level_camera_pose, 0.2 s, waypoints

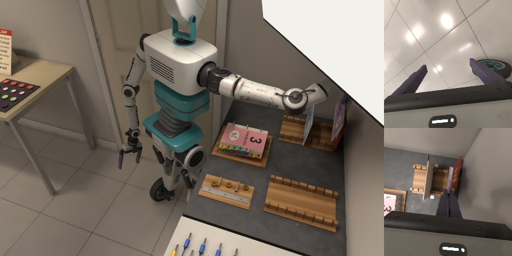R 657 761 1017, 9 95 30, 94 2 -34, 4. L -448 1467 1283, -25 94 -23, 68 34 65, 128. Base. Camera 1860, -1 67 75, 100 2 0
R664690504509595530594502466004 L388867571475594477568534565128 B500500500

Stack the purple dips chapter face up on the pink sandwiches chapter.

R660682496512589543594504465000
